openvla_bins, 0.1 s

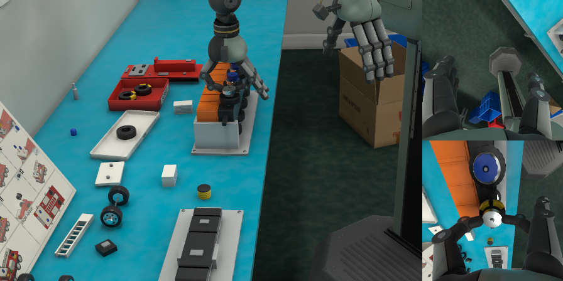R 45 -119 1581, 6 87 48, 99 2 -16, 29, tips 0 -25 128, 23 84 143, 0 22 130, -23 87 141. L 270 -153 1246, 7 87 49, -49 -39 78, 126, tips 0 76 145, 23 -74 147, 0 -74 147, -23 -74 147. Base. Camera 808, -7 -87 -49

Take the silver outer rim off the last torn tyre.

128 122 128 128 128 128 29 128 128 128 128 128 128 128 128 128 128 128 128 128 128 128 128 128 128 255 128 128 128 128 128 128 128 128 128 128 128 128 128 128 128
